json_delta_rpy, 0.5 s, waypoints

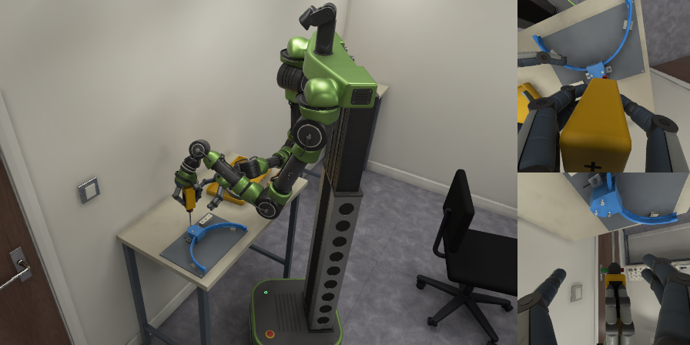R 467 0 1055, 71 39 -58, -52 85 -6, 110, tips 0 -64 145, 12 63 147, -12 62 147. L 527 59 1090, -3 -3 -100, 86 51 -4, 35, tips 0 24 144, 12 -28 146, -12 -28 147. Base. Camera 365 1376 2132, -8 -82 -57, -100 7 4

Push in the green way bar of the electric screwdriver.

{"right": {"position": {"x": 25.1, "y": 13.1, "z": 3.5}, "rotation": {"roll": 9.3, "pitch": -8.0, "yaw": -2.8}, "thumb": {"thumb_x": 0.0, "thumb_y": 0.2, "thumb_z": -0.2}, "index": {"index_x": 0.0, "index_y": 0.2, "index_z": -0.1}, "middle": {"middle_x": 0.0, "middle_y": 0.4, "middle_z": -0.1}}, "left": {"position": {"x": 6.6, "y": -44.3, "z": 0.9}, "rotation": {"roll": -0.8, "pitch": 0.2, "yaw": -1.6}, "grip": 0.16, "thumb": {"thumb_x": 0.0, "thumb_y": -36.2, "thumb_z": -18.2}, "index": {"index_x": 0.0, "index_y": 34.9, "index_z": -15.0}, "middle": {"middle_x": 0.0, "middle_y": 34.5, "middle_z": -13.6}}}
